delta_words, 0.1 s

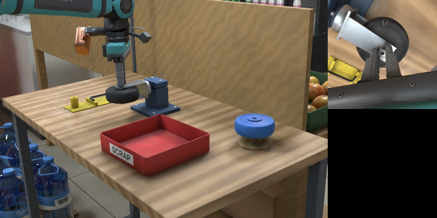R -139 362 1269, 0 100 0, -10 0 -99, 12. Camera 481, -1 34 94, 100 4 0

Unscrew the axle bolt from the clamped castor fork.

R right 1 up 1 tipnear 1 ccw 35 close 12
